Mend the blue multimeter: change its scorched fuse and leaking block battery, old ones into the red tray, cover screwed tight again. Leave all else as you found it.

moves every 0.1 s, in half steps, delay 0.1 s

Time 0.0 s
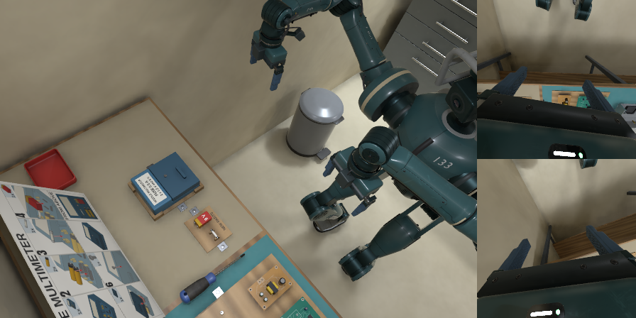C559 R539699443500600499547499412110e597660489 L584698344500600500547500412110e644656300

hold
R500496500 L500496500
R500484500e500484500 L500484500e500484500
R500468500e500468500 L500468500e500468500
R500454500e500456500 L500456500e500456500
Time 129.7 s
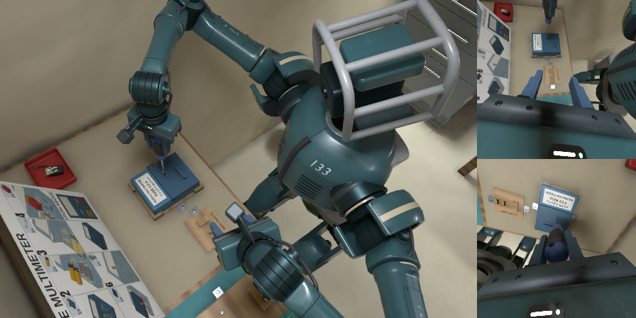C559 R469694369499600500400499505033e481648443 L511674314471571565591500541052e585655236

R504500501498380500500
R504498501500382500500
R503500504500380500500
R503500504498382500500e496514503
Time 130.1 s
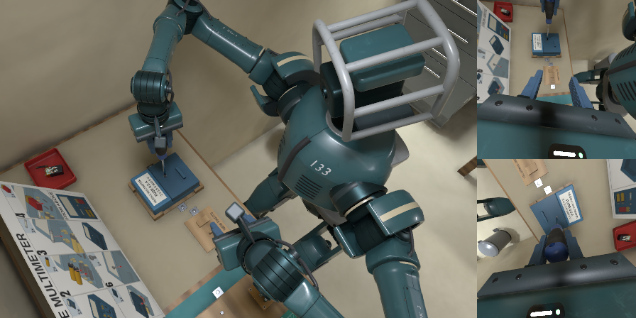C559 R470694369500600500431500428033e480651444 L511674314471571565591500541052e586656236

R503500504498380500500
R501500504498382502500 L500500500
R499500504498382502500e496514501
R499500504500380500500
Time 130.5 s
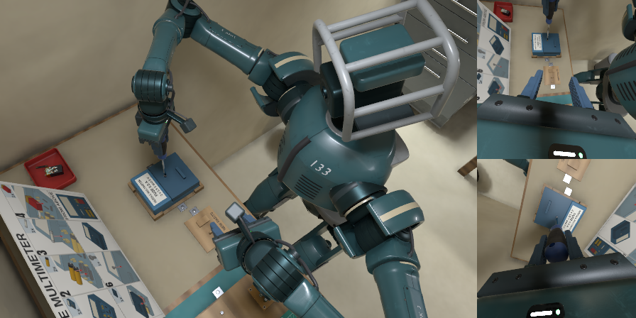C559 R470694370500600499498499400033e479654444 L511674314471571565591500541052e585656236

R499500504500380500500
R498502502500388500500e496512499
R498508502500428502500
R500514500
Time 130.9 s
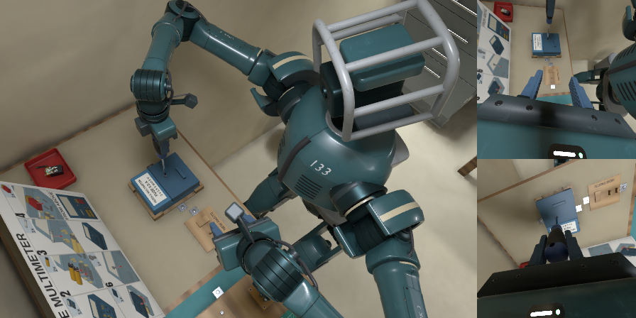C559 R470695371500600500567500426033e478657444 L511674314471571565591500541052e585655236

R500512500500496500500
hold
hold
hold
R502508500502548500500
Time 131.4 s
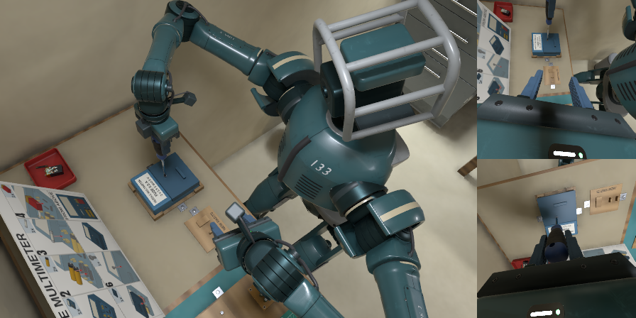C559 R470695371500600500567500426033e478657444 L511674314471571565591500541052e585655236

R502508498502596500500
R502508498502618498500e504486499
R501508496502620498500e504486501
R501508496502622498500e504486499
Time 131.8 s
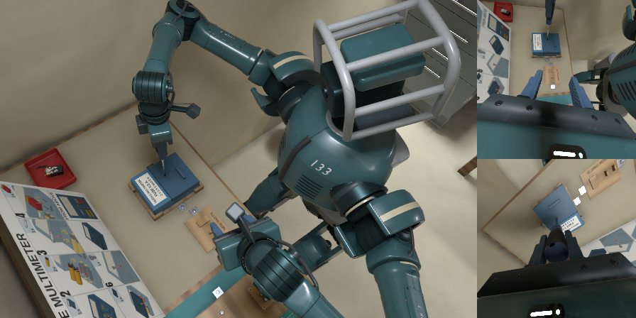C559 R470695370500600500499500400033e479655444 L511674314471571565591500541052e585656236

R499508496502620498500e504486499
R499508496500622498500e504488499
R499508496500622498500e504488499
R497508496500622498500e506484499
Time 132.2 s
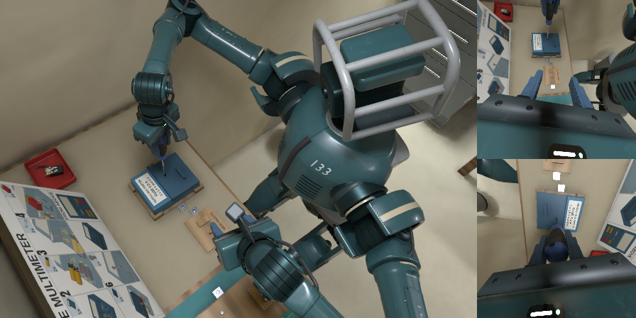C559 R470695369500600500424500435033e480651444 L511674315471571565591500541052e585655236

R497508496500622498500
R495508497500622498500
R495508497500622498500
R496508499500620498500
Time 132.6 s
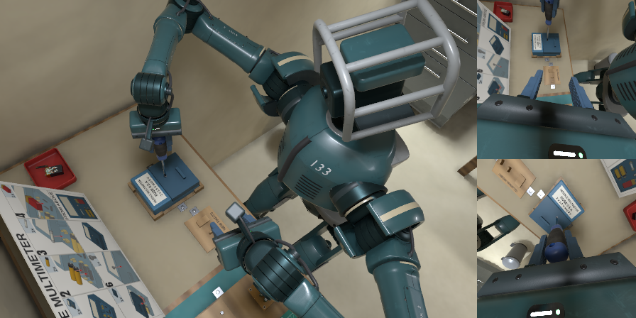C559 R469695369500600500401500515033e481649444 L511674315471571565591500541052e585656236

R496508499500622500500e506484501
R496508501500622500500e509482503
R496508501500620500500e509482503
R496508503500620500500e509484503
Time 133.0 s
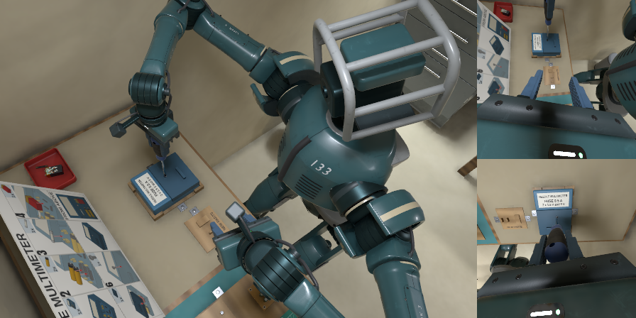C559 R469695369500600500438500579033e482645444 L511674314471571565591500541052e585655236

R498508502500622500500e509484503
R498508502500624500500e511484502
R498508502502620500500e510482500
R500508502500620498500e511484502
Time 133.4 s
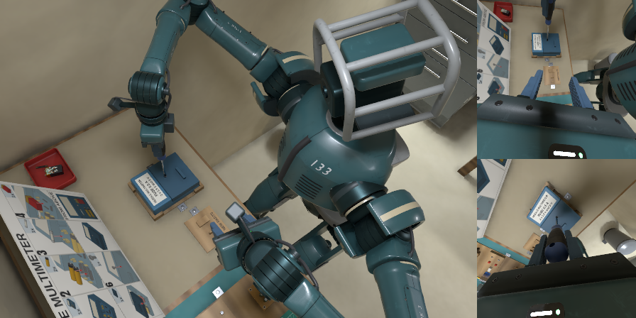C559 R468695370500600501529500596033e484641444 L511674314471571565591500541052e585656236

R500508502500614500500
R500500502500574500500
R500494500500524500500
R498492498500460500500
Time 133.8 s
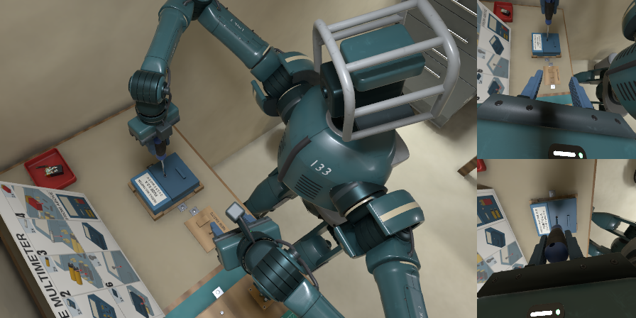C559 R468695371500600500573500569033e486639444 L511674314471571565591500541052e585656236

R499492496498410500500
R499498496498386500500e490516500
R497500496498382502500
R499500496498382502500
